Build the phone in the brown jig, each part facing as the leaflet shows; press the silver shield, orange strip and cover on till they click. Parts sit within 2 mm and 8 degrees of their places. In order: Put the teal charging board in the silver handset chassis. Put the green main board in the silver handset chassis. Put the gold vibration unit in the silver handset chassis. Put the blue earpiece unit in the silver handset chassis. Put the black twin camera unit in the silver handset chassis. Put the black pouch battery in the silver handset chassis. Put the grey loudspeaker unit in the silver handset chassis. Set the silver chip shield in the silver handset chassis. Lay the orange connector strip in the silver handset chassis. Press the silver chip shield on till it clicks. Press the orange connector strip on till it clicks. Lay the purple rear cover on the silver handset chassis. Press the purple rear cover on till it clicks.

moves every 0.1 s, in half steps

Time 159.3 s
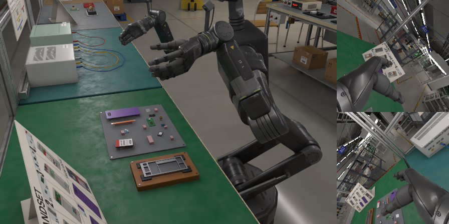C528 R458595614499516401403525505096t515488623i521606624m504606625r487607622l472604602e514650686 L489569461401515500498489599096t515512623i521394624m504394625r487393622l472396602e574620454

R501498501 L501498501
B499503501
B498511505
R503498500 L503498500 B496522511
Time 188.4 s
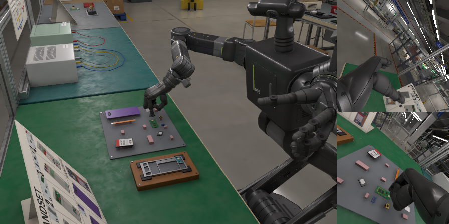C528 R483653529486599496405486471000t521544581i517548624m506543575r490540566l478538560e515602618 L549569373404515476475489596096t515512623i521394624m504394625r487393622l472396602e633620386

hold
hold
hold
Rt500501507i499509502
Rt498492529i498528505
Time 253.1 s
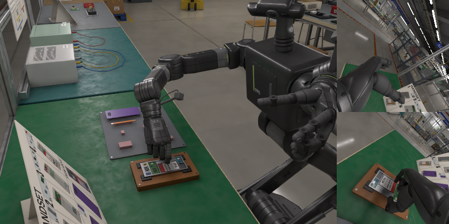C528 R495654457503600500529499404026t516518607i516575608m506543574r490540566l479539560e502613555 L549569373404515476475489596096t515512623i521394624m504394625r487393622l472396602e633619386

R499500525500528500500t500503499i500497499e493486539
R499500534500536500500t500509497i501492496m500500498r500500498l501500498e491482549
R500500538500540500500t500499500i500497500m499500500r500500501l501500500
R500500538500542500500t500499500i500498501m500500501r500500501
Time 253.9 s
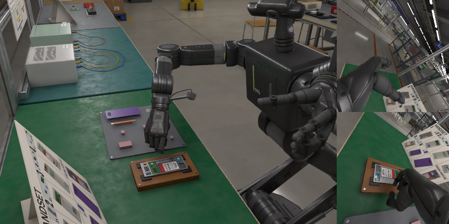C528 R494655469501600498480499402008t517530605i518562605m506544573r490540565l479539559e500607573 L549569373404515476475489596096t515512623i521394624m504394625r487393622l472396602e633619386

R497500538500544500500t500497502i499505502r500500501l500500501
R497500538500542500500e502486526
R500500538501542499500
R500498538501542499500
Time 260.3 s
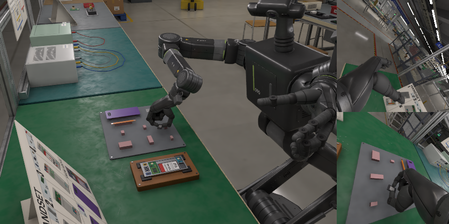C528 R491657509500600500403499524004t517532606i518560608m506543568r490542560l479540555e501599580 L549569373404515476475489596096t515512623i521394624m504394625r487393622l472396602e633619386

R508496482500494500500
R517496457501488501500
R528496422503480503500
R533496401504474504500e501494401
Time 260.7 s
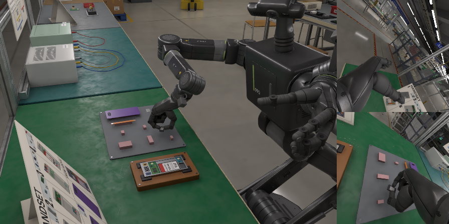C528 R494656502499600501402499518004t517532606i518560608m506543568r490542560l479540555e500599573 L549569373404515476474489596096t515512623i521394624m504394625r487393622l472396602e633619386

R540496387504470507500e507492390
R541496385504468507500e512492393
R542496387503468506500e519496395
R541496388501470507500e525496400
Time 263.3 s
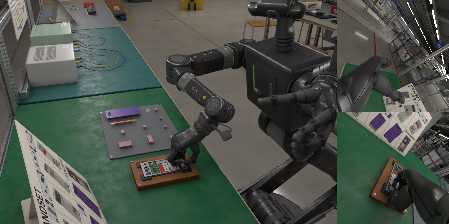C528 R510660454491600502404492474004t517532606i518560608m506543568r490542560l479540555e509607534 L549569373404515476475489596096t515512623i521394624m504394625r487393622l472396602e633619386

hold
R501498501499500499500
hold
hold
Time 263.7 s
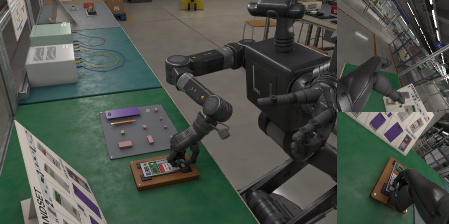C528 R510660454494600500404495474004t517532606i518560608m506543568r490542560l479540555e508608535 L549569373404515476475489596096t515512623i521394624m504394625r487393622l472396602e633619386

Rt500501500i500498499
Rt501500500i500499500
Rt500499500i500501500
Rt500498500i500502500
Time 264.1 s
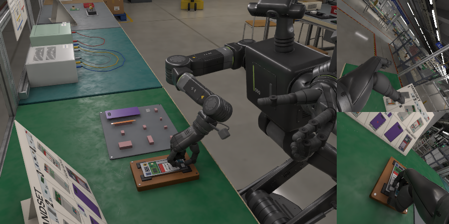C528 R510660454494600500404495474005t518532606i518560608m506543568r490542560l479540555e508608535 L549569373404515476475489596096t515512623i521394624m504394625r487393622l472396602e633619386

Rt500497500i500503500
Rt500497500i500503500
hold
hold
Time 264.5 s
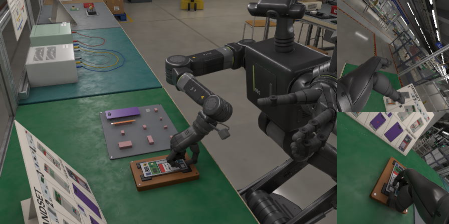C528 R510660454494600500404495474010t518529606i518564608m506543568r490542560l479540555e508608535 L549569373404515476475489596096t515512623i521394624m504394625r487393622l472396602e633619386

R501494504
R503486503
R500478508i500501500m500500501r500500501l500500501
R497472514500498497500t500501500m500500504r500500502l500499502
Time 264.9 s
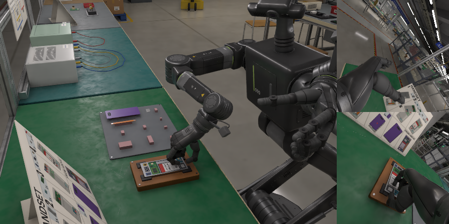C528 R510657454494600500404494474010t518528606i518564608m506543568r490541561l478540555e508607535 L549569373404515476475489596096t515512623i521394624m504394625r487393622l472396602e633619386

R492472524500496494500i499501500m500500505r500500503l500499503
R492478527499496493500m500500504
R493486525499496496500r500500502l500500502
R497492517500498497500m500500501r500500502
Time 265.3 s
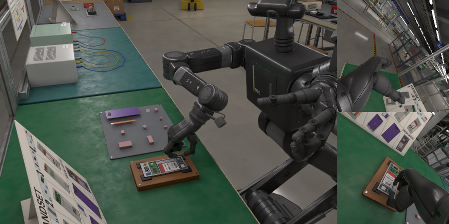C528 R508654459498600500404498472010t518529606i517565608m506543573r490541564l478539558e506606541 L549569373404515476475489596096t515512623i521394624m504394625r487393622l472396602e633619386

R500496508m500500501l501500502
R501496504r500499501
hold
Rr500499501
hold
R500498506500498500500t500497500i500502500
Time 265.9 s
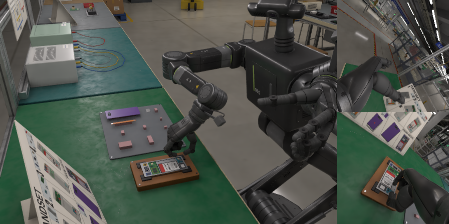C528 R508654459498600500404498472010t518529606i517565608m506543574r490540566l479539560e505606541 L549569373404515476475489596096t515512623i521394624m504394625r487393622l472396602e633619386

R495500518500492500500t499492501i499507499
R489500538500484500500e484494548
R479500563500472500500t499496500e476494583
R474500581500464500500i500502500e475494611
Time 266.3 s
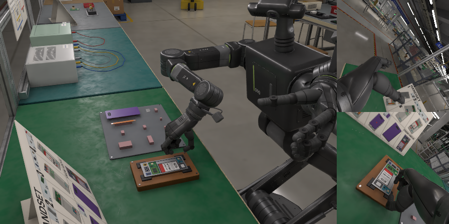C528 R506654465498600500407498463021t517522607i517572607m506543574r490540566l479539560e503605550 L549569373404515476475489596096t515512623i521394624m504394625r487393622l472396602e633619386

R471502592499460499500e480500628
R471502595499458499500
R471502595500458500500
R471500592500458500500
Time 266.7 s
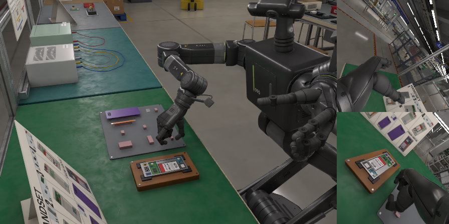C528 R501655480499600500419499442021t517522607i517573607m506543574r490540566l479539560e500605575 L549569373404515476475489596096t515512623i521394624m504394625r487393622l472396602e633619386

R471500592501458499500
R470502594501458499500e529496626
R470502594500458500500e537492619
R470502594500458500500
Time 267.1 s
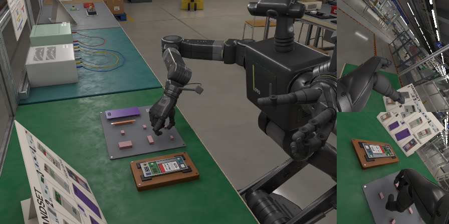C528 R495655497499600500438499422021t517522607i517573607m506543574r490540566l479539560e505605599 L549569373404515476475489596096t515512623i521394624m504394625r487393622l472396602e633619386

R470502594500458497500
R468502592501458499500
R468502592500458500500
R470502594500456500500
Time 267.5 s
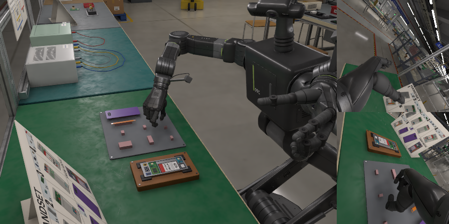C528 R489656517500600500464500407021t517522607i517573607m506543574r490540566l479539560e514605616 L549569373404515476475489596096t515512623i521394624m504394625r487393622l472396602e633620386

R470502594500456500500
R470502594500456500500
R470502594500458500500
R470502594500458500500e524502526
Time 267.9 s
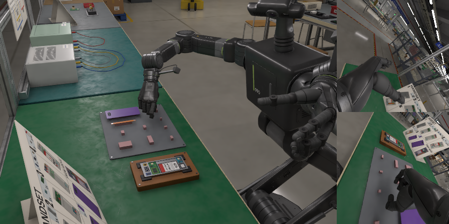C528 R483657535500600500492500400021t517522607i517573607m506543574r490540566l479539560e521607626 L549569373404515476475489596096t515512623i521394624m504394625r487393622l472396602e633620386

R471502592500456500500
R471502590500458500500
R475502575500464500500
R481502559503472500500
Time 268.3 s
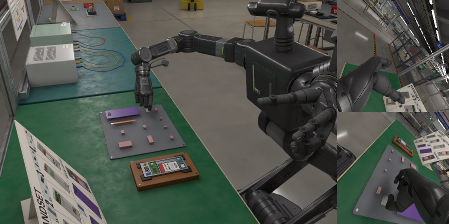C528 R477657551500600499518499402021t517522607i517573607m506543574r490540566l479539560e524608629 L549569373404515476475489596096t515512623i521394624m504394625r487393622l472396602e633620386

R489500538503482500500
R494500522503490500500
hold
R498500504500498500500
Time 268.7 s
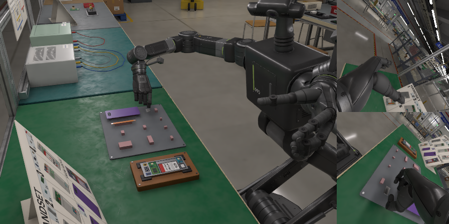C528 R475658556500600500526500404021t517522607i517573607m506543574r490540566l479539560e524608629 L549569373404515476475489596096t515512623i521394624m504394625r487393622l472396602e633620386

hold
hold
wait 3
R501498499
hold
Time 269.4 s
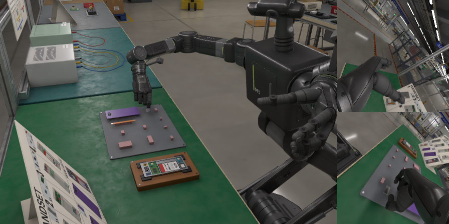C528 R475658556500600500527500404021t517522607i517573607m506543574r490540566l479539560e524608629 L549569373404515476475489596096t515512623i521394624m504394625r487393622l472396602e633620386

hold
hold
R503514500
R506528500
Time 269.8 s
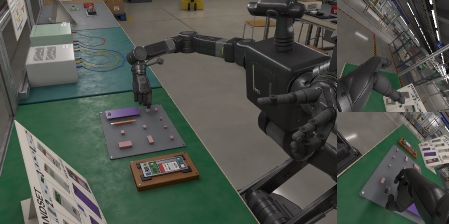C528 R475659556500600500527500404021t517522607i517573607m506543574r490540566l479539560e524608628 L549569373404515476475489596096t515512623i521394624m504394625r487393622l472396602e633619386

R507538499
R503534500
R501524501
R500514500
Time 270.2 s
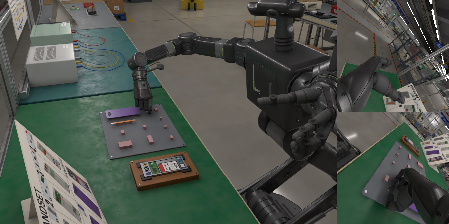C528 R476665556500600500527500404021t517522607i517573607m506543574r490540566l479539560e524610628 L549569373404515476475489596096t515512623i521394624m504394625r487393622l472396602e633620386

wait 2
Rt500499500
Ri499500501
hold
Rt500505500i500496501
R500500503t501505500
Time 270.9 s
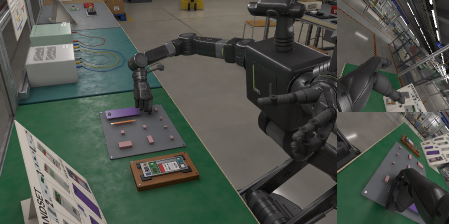C528 R476665556500600500527500404020t516522606i517571607m506543574r490540566l479539560e524611628 L549569373404515476475489596096t515512623i521394624m504394625r487393622l472396602e633620386

R500498503i501496501
Rt500502500i500496500
Rt500502500i500495500
Rt500502500i500495500
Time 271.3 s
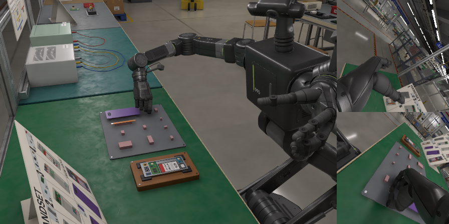C528 R476665556500600500527500404013t517526606i517566607m506543574r490540566l479539560e524611628 L549569373404515476475489596096t515512623i521394624m504394625r487393622l472396602e633620386

Rt500499500i500499500
R501500501t500501499i500498499m500500498r500500498l500500498
Ri500499499m500500497r500500497l500500497
Rt500504499i500497499m500500497
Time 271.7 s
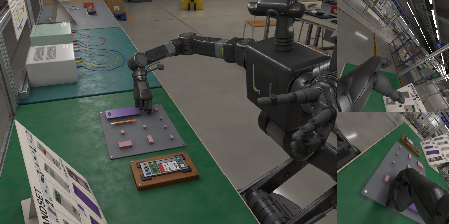C528 R476665556500600500527500404013t517526606i517565607m506543572r491540564l479539558e524611628 L549569373404515476475489596096t515512623i521394624m504394625r487393622l472396602e633620386

R501496501t500503499m500500497r500500497l500500497
R501492501m500500497
R500486500r499501498l500501498e497486500
R500476500e497484500
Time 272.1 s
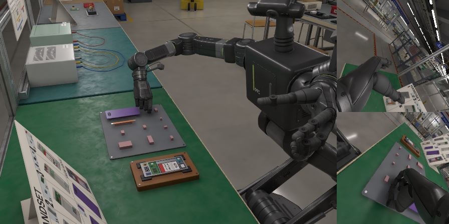C528 R476664556500600500527500404012t517527607i517566608m506543568r490540561l479540555e524610629 L549569373404515476475489596096t515512623i521394624m504394625r487393622l472396602e633620386

R500470500
R503464500
R503468500
R501474501
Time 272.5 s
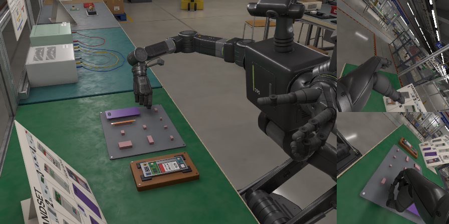C528 R476659556500600500527500404012t517527607i517566608m506543568r490541561l478540555e524608629 L549569373404515476475489596096t515512623i521394624m504394625r487393622l472396602e633619386

R501484501
hold
R501496501
hold
hold
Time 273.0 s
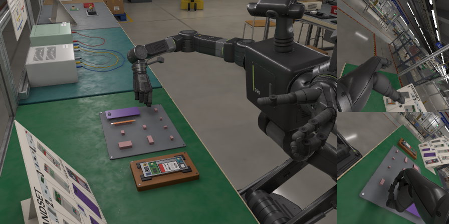C528 R476657556500600500527500404012t517527607i517566608m506543568r490541561l478540555e524607629 L549569373404515476475489596096t515512623i521394624m504394625r487393622l472396602e633620386

R504498477
R506498451
R510498414500498500500
R510498390
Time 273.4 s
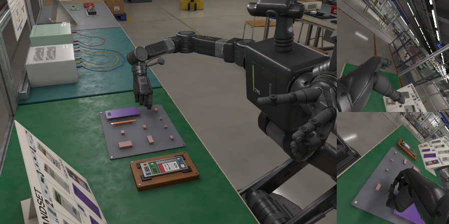C528 R477657548500600500527500404012t517527607i517566608m506543568r490541561l478540555e520608625 L549569373404515476475489596096t515512623i521394624m504394625r487393622l472396602e633620386

R513498376e449500433
R513498373499500501500e449496427
R515496375e452494422
R513496373e454498415
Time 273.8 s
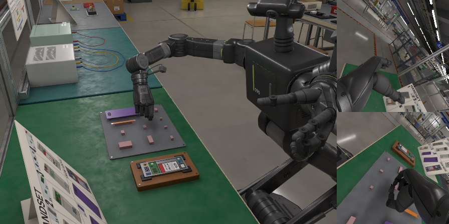C528 R479657527500600500527500404012t517527607i517566608m506543568r490541561l478540555e511607611 L549569373404515476474489596096t515512623i521394624m504394625r487393622l472396602e633620386

R513496373e457498409
R515498375499500501500e461500405
R515498375e467498400
R513496376497500503500e474498396
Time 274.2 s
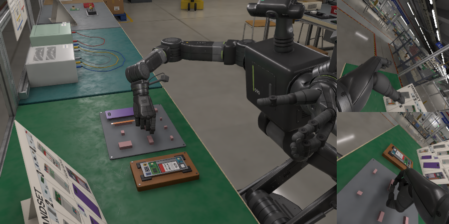C528 R481657500500600500527500404012t517527607i517566608m506543568r490541561l478540555e503607593 L549569373404515476474489596096t515512623i521394624m504394625r487393622l472396602e633619386

R513496376e480498393
R513496376e486498388
R513498376e493498381
R513496376e503498380
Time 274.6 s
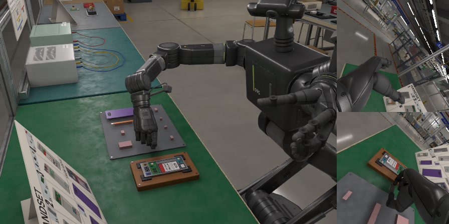C528 R484656475499600499527500404012t517527607i517566608m506543568r490541561l478540555e500607571 L549569373404515476474489596096t515512623i521394624m504394625r487393622l472396602e633619386

R516498376e510502376
R517500380e519504379
R515504404e522504400
R512504434
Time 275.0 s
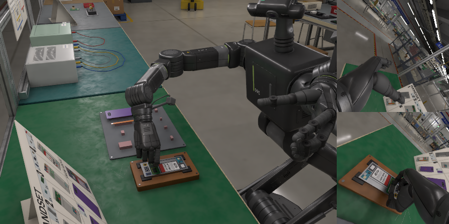C528 R487657453499600500528500404012t517527607i517566608m506543568r490541561l478540555e503607549 L549569373404515476474489596096t515512623i521394624m504394625r487393622l472396602e633619386

R508506465
R506504483
R503500494
R501498499499500501500
